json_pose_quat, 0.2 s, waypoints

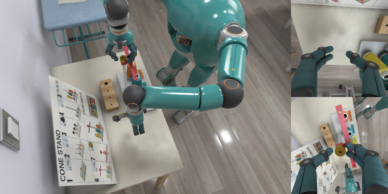R 503 26 284, 0 0 -100, -82 58 0, 33, tips 0 -26 145, 12 25 147, -12 25 147. L 594 237 131, -1 1 -100, -36 -93 0, 32, tips 0 25 145, 12 -24 147, -12 -24 147. Base. Camera 784 523 964, -31 -38 -87, -79 61 2
{"right": {"position": [0.503, 0.026, 0.284], "rotation": [0.002, 0.459, -0.888, 0.000], "gripper": 0.033, "thumb": [0.000, -0.026, 0.145], "index": [0.012, 0.025, 0.147], "middle": [-0.012, 0.025, 0.147]}, "left": {"position": [0.594, 0.237, 0.131], "rotation": [0.002, -0.984, 0.181, 0.007], "gripper": 0.032, "thumb": [0.000, 0.025, 0.145], "index": [0.012, -0.024, 0.147], "middle": [-0.012, -0.024, 0.147]}, "base": [0.000, 0.000, 0.000]}

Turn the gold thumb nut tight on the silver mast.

{"right": {"position": [0.503, 0.027, 0.284], "rotation": [0.000, 0.645, -0.764, 0.001], "index": [0.012, 0.024, 0.147], "middle": [-0.012, 0.024, 0.147]}, "left": {"thumb": [0.000, 0.026, 0.145], "index": [0.012, -0.023, 0.147]}}
